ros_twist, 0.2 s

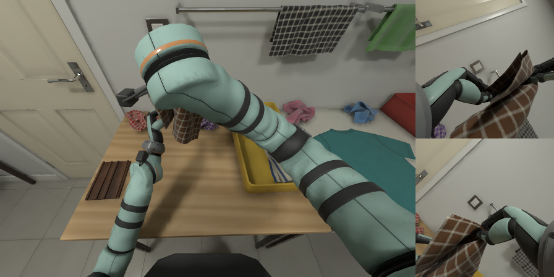R 491 78 392, 57 10 -82, 81 15 58, 0, tips 14 35 103, 17 47 105, 5 44 104. L 511 104 293, 47 -75 47, -76 -62 -22, 0, tips 13 -37 104, 18 -42 105, 4 -36 104. Base. Head 0 40. Camera 148 1 557, 67 0 -74, 0 -100 0

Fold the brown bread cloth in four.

right_twist: {linear: {x: 0.003, y: -0.014, z: -0.009}, angular: {x: 0.08, y: 0.05, z: 0.00}}
right_gripper: {position: 0.000}
right_thumb: {thumb_x: -0.001, thumb_y: -0.019, thumb_z: 0.022}
right_index: {index_x: 0.001, index_y: 0.015, index_z: 0.015}
right_middle: {middle_x: 0.000, middle_y: 0.009, middle_z: 0.003}
left_twist: {linear: {x: 0.000, y: 0.004, z: 0.001}, angular: {x: 0.04, y: -0.04, z: -0.09}}
left_gripper: {position: 0.000}
left_thumb: {thumb_x: 0.000, thumb_y: 0.000, thumb_z: 0.000}
left_index: {index_x: 0.000, index_y: 0.000, index_z: 0.000}
left_middle: {middle_x: 0.000, middle_y: 0.000, middle_z: 0.000}
cmd_vel: {linear: {x: 0.000, y: 0.000}, angular: {z: 0.00}}
head: {pan: 0.00, tilt: 0.00}
